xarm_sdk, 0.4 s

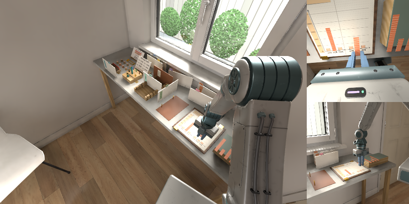R 455 172 830, -3 0 -100, -28 -96 0, 15. Base. Camera -10 192 1540, 57 36 -74, 53 -85 0
arm.set_servo_cartesian([455.0, 171.5, 830.4, 179.8, 1.4, -16.0])
arm.set_gripper_position(113)
base.move(0.0, 0.0, 0.0)

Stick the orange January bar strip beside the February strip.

arm.set_servo_cartesian([478.6, 250.4, 813.6, 180.1, 2.6, -16.0])
arm.set_gripper_position(91)
